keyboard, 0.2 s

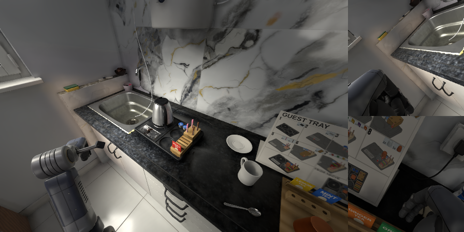R 810 512 63, -16 98 12, 61 0 79, 27, tips 15 26 124, 24 67 125, 7 68 126, -10 40 66, -21 39 60. L -384 467 335, -12 97 22, 48 25 -84, 0, tips 21 -44 80, 17 -48 125, 6 -44 74, -10 -40 66, -22 -39 60. Base. Camera 1473, 0 60 80, 100 0 0

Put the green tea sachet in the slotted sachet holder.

R> d1 f3
